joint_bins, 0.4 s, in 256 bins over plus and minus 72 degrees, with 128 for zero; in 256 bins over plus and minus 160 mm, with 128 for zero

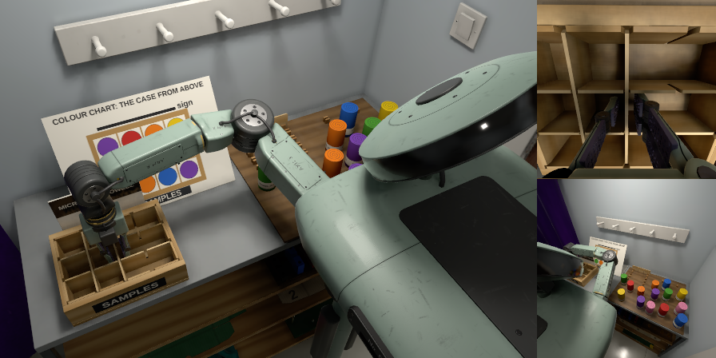R joints -9 109 -91 91 -71 89 99, 531 447 839, 0 -1 -100, 0 -100 1, 24. Torso joints 544. Base. Camera -128 406 1709, 60 -32 -73, -45 -89 2

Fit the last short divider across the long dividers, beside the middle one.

129 134 133 125 132 134 124 51 128 128 128 128
